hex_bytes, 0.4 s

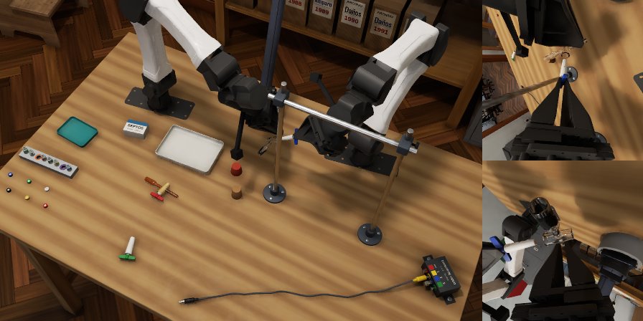R 91 1125 883, 71 68 19, -69 61 39, 8. L 134 1067 829, -62 78 -5, 75 61 27, 8. Camera 2013, 0 82 58, 100 0 0

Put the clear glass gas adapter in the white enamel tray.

800800800800800800FFF8247F986381381B805FFF
